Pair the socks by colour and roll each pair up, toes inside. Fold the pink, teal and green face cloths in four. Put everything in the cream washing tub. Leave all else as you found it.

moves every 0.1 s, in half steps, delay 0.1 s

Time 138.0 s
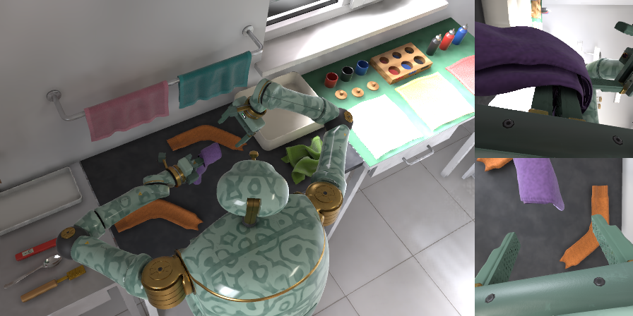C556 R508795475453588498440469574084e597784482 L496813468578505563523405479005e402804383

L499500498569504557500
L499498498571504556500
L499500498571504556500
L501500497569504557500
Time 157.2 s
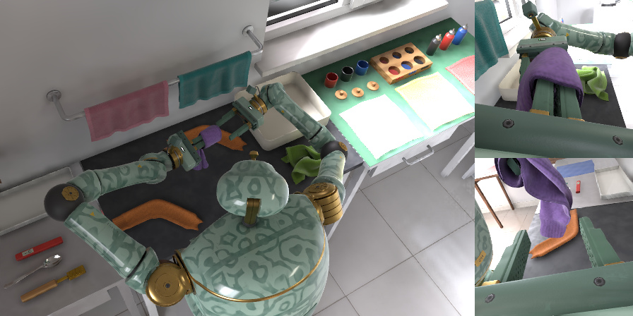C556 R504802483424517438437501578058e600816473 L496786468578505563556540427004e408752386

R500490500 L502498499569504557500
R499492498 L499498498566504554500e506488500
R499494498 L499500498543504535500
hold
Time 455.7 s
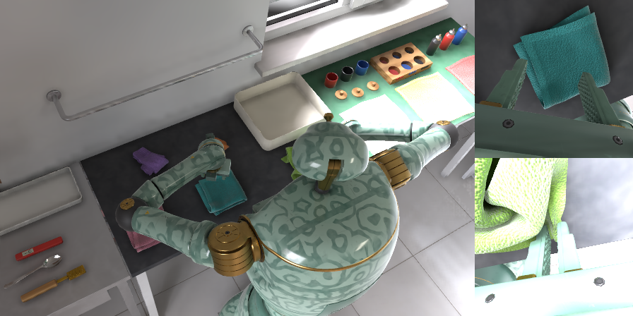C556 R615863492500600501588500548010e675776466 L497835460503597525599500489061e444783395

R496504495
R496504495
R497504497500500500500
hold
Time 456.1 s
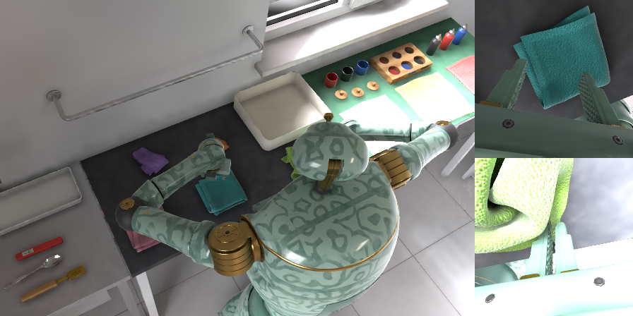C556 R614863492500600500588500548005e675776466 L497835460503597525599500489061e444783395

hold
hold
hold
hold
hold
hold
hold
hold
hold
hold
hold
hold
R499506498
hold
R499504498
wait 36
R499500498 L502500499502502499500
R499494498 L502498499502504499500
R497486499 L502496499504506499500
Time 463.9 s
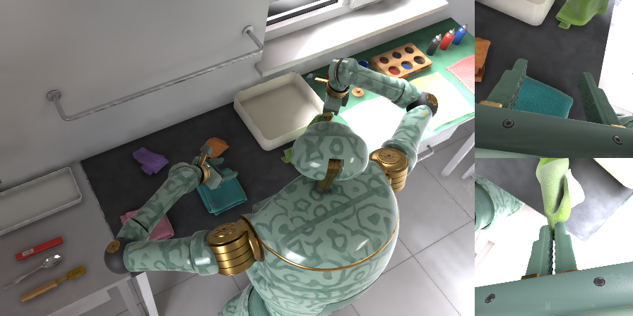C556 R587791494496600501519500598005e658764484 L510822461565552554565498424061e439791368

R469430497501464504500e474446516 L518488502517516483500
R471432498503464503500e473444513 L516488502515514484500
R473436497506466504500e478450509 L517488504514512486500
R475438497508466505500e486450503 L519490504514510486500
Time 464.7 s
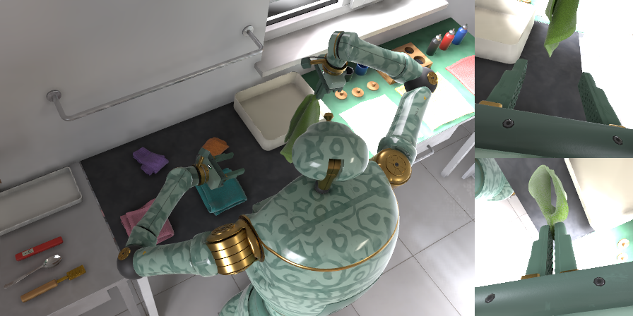C556 R576764493489599507469490595005e649742488 L517818463583525549551500414061e446802368

R484458498510476505500e490474497 L515494505506504489500
R489468498508482503500e495482498 L510494503505502492500
R492478497503488503500e500484496 L506498500502502495500
L504498500
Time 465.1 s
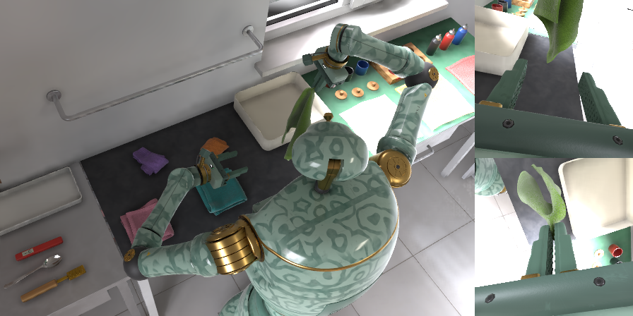C556 R573756493485598510454484587005e647736488 L520817464586518547548500412061e449806369

R499496498501498502500
hold
hold
hold
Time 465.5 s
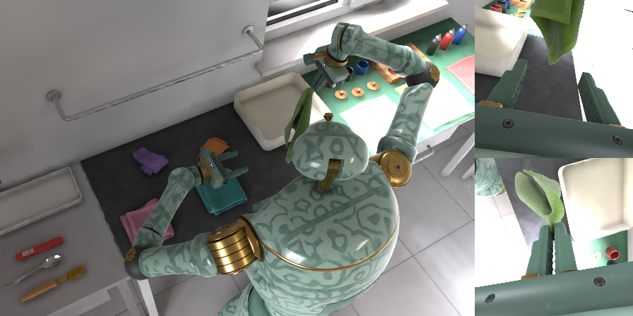C556 R573755493484598510453483587005e647735487 L520817464587517547548500412061e450807370

hold
hold
hold
hold
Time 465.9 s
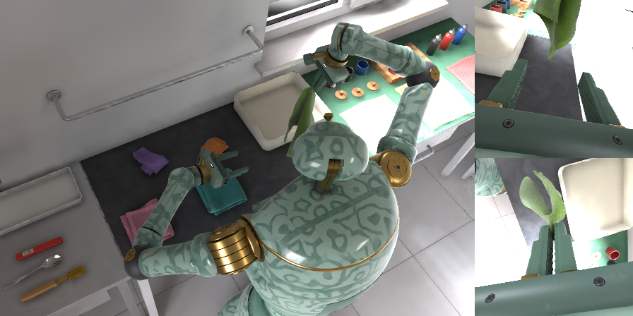C556 R573755493484598510453483587005e647735487 L520817464587517547548500412061e450807370

hold
hold
hold
hold
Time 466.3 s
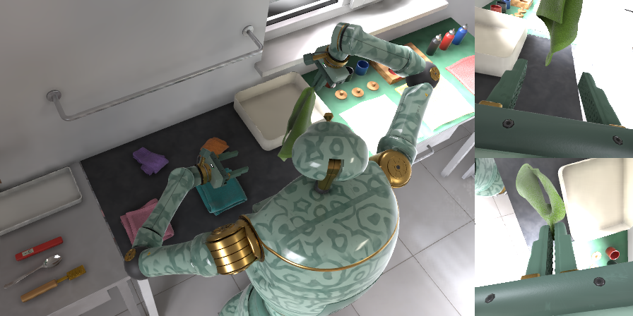C556 R573755493484598510453483587005e647735487 L520817464587517547548500412061e450807370

hold
hold
hold
hold
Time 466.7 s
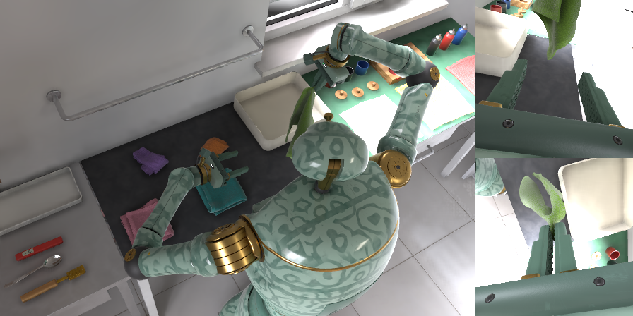C556 R573755493484598510453483587005e647735487 L520817464587517547548500412061e450807370

hold
hold
hold
hold
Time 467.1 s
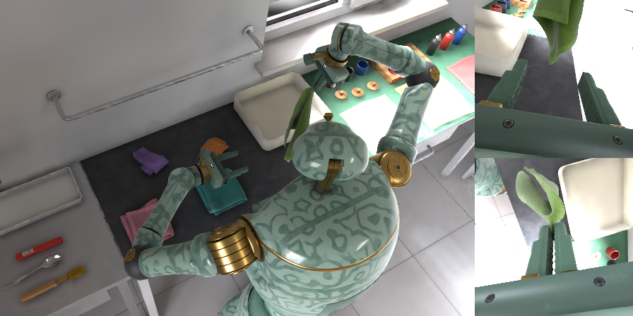C556 R573755493484598510453483587005e647735487 L520817464587517547548500412061e450807370

hold
hold
hold
hold
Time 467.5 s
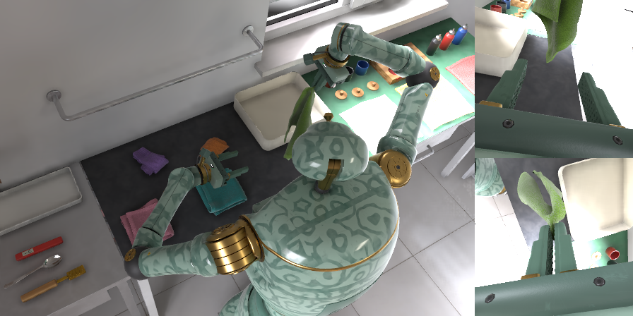C556 R573755493484598510453483587005e647735487 L520817464587517547548500412061e450807370

hold
hold
hold
hold
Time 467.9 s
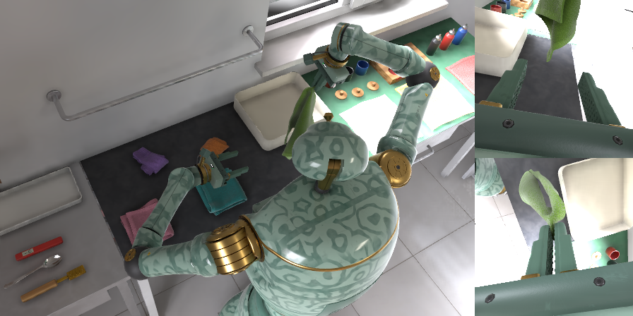C556 R573755493484598510453483587005e647735487 L520817464587517547548500412061e450807370

hold
hold
hold
hold
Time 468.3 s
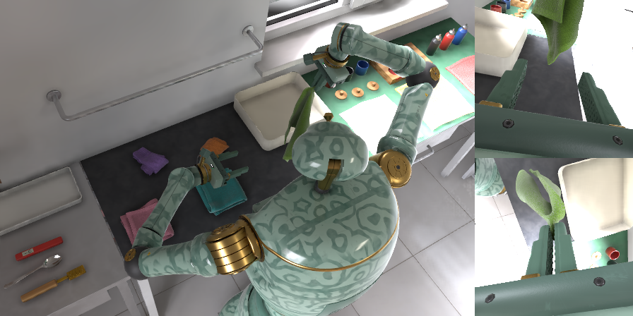C556 R573755493484598510453483587005e647735487 L520817464587517547548500412061e450807370

hold
hold
hold
hold
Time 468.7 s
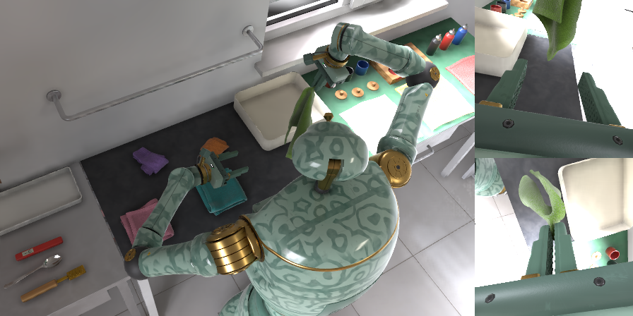C556 R573755493484598510453483587005e647735487 L520817464587517547548500412061e450807370

hold
hold
hold
hold
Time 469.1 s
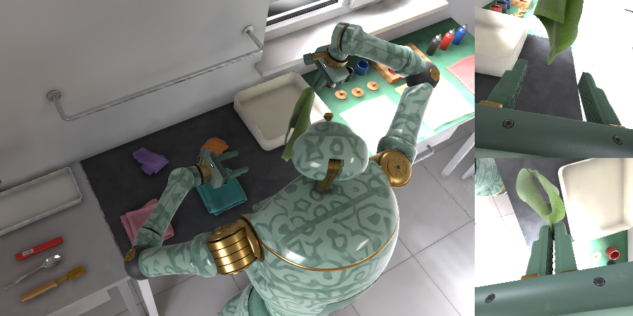C556 R573755493484598510453483587005e647735487 L520817464587517547548500412061e450807370

hold
hold
hold
hold
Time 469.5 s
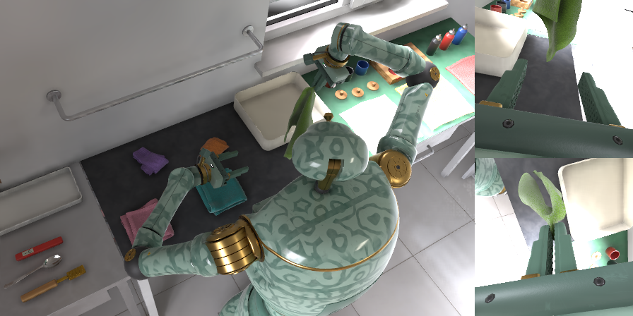C556 R573755493484598510453483587005e647735487 L520817464587517547548500412061e450807370

hold
hold
hold
hold
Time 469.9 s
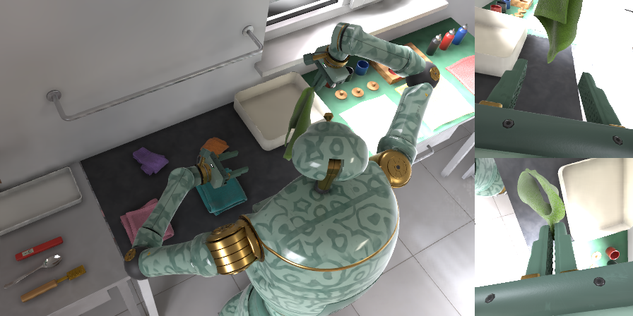C556 R573755493484598510453483587005e647735487 L520817464587517547548500412061e450807370

hold
hold
hold
hold
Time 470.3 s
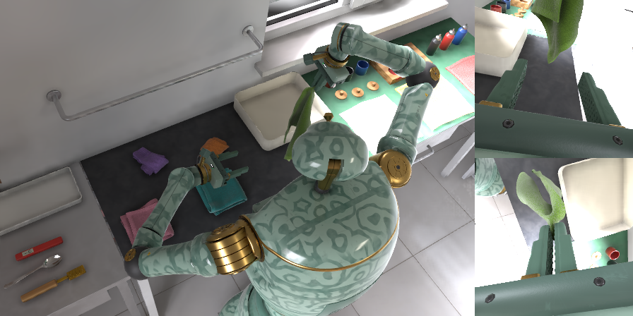C556 R573755493484598510453483587005e647735487 L520817464587517547548500412061e450807370

hold
hold
hold
hold
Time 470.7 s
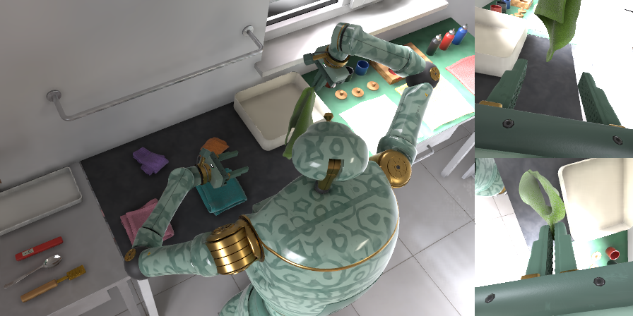C556 R573755493484598510453483587005e647735487 L520817464587517547548500412061e450807370

R500498500500504500500 L503500503
R499498498500508500500 L507498506502498499497
R497498499500512500500 L511496511502496499500
R497500497500516500500 L516494513502494499500
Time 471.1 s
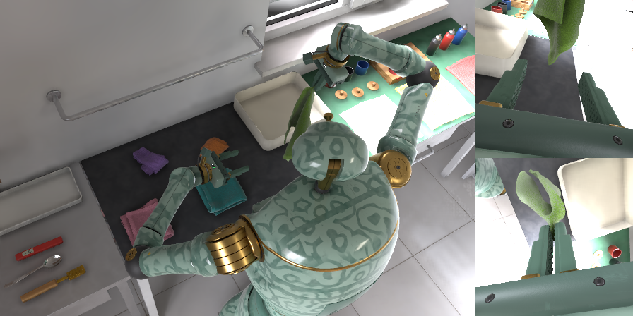C556 R573755493484598511456483588005e647734487 L521817465586517548549500413058e450807370

R495500498500522500500 L520494518501494497500
R494498496499526498500 L521494522501492497500
R494498496499526498500 L523492526503492497500
R494498496498526501500 L525492525503492497497
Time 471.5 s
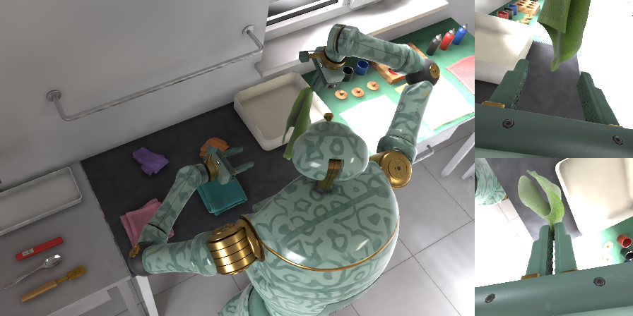C556 R572755492487598513471484594005e646732487 L525816469584515552553500415058e452809373

R494500496498528501500 L524494523501492497500
R495500498498528501500 L524492523501490497500
R494498496500526500500 L524492523503492497500
R494498496500528500500 L524492523503492497497
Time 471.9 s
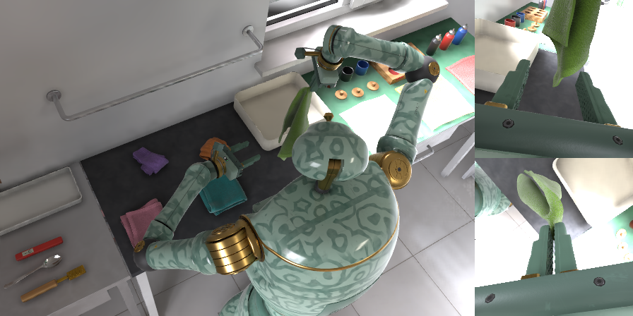C556 R570755492489598514491485598005e644729486 L530815474581512557558500418055e455810377

R494500496498528501500 L524494523501492497500
R494500496498526501500 L522492524502492499500
R495498498500524500500 L520494520502492499500
R497498497500520500500 L517496517501492497500
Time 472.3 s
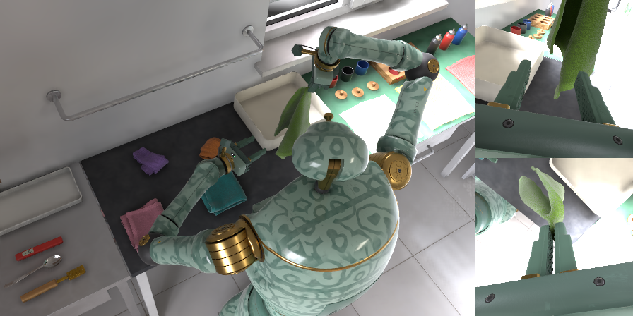C556 R569755491492598516510485598005e642725486 L535813480578510562562501422052e457811382

R497500497498514501500 L513496512
R499498496498510501500 L507496508
R500498500 L503498503500498500500
hold
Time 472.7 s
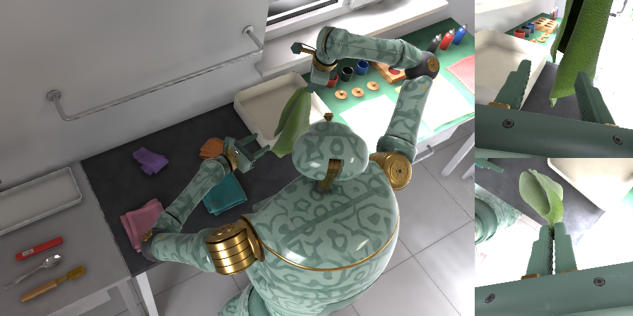C556 R569755491494599516520486597005e641723485 L537813482576509564564500424052e459811385

hold
hold
hold
hold
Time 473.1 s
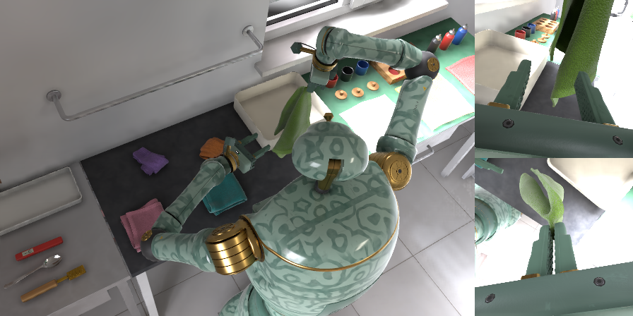C556 R568755491494599516520486597005e641723485 L538813482576509565565500424052e458811385

hold
hold
hold
hold
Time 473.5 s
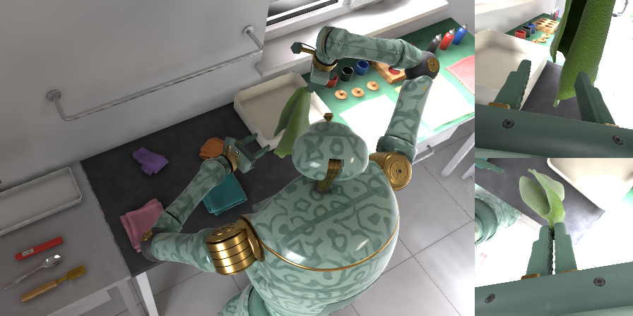C556 R569755491494599516520486597005e641723485 L538813482576509565565500424052e458811385

hold
hold
hold
hold
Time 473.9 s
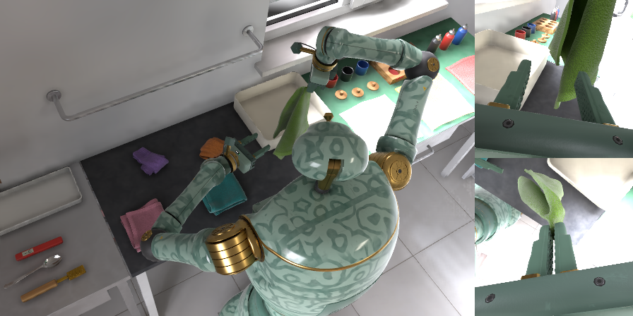C556 R569755491494599516520486597005e641723485 L538813482576509565565500424052e458811385

hold
hold
hold
hold
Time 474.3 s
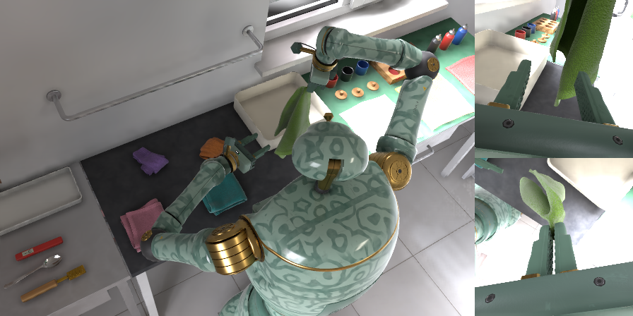C556 R569755491494599516520486597005e641723485 L538813482576509565565500424052e458811385

hold
hold
hold
hold
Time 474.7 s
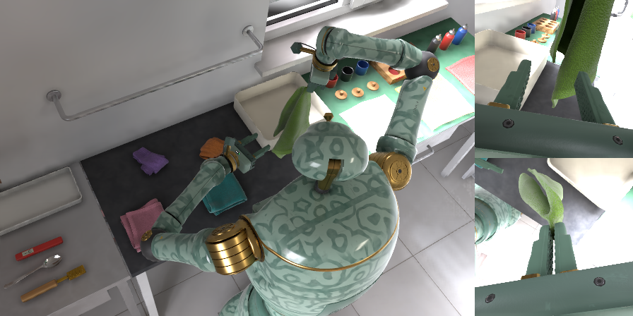C556 R568755491494599516520486597005e641723485 L538813482576509565565500424052e458811385

hold
hold
hold
hold
hold
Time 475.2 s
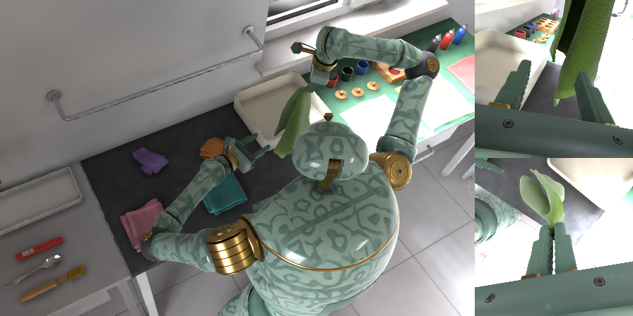C556 R568755491494599516520486597005e641723485 L538813482576509565565500424052e458811385

hold
hold
hold
hold
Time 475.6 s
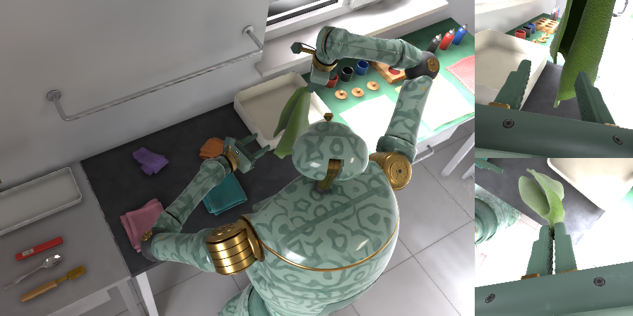C556 R568755491494599516520486597005e641723485 L538813482576509565565500424052e458811385

hold
hold
L503500503500500500495e498496507
L509500507500500500488e502496512
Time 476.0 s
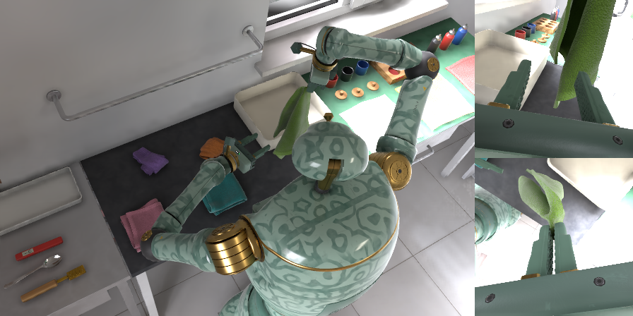C556 R568755491494599516520486597005e641723485 L538813482576509565565500424052e458811385

L516498513e507498519
L521498516500500500493e513500523
L522500517e514500525
L522500517e514498525
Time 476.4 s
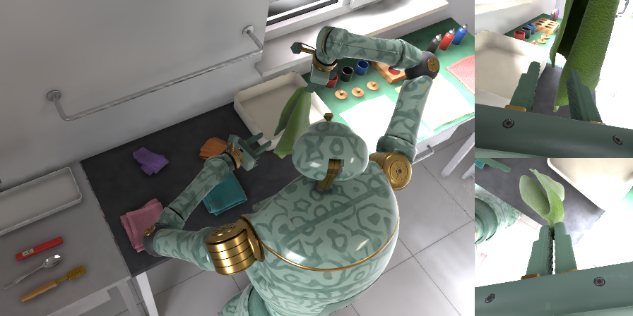C556 R569755491494599516520486597005e641723485 L541813485576509565565500424033e460811389

L522500517e514498525
L522500517e515500522
L522500517e515500522
L522500517500500500497e515498522
